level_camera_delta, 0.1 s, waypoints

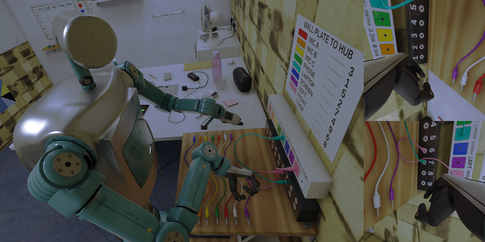R 127 673 403, 20 74 -64, 93 6 36, 7, tips 17 31 106, 18 63 108, 6 43 74. L 147 673 822, 13 74 66, -93 -13 34, 7, tips 17 -31 107, 18 -63 108, 6 -43 74. Base. Camera 778, -9 60 79, 99 15 0

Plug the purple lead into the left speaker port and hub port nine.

R500548496498544513501t500499500i500500500m500500500 L499553509502468504500t500500499i500500500m500500500 B501500500
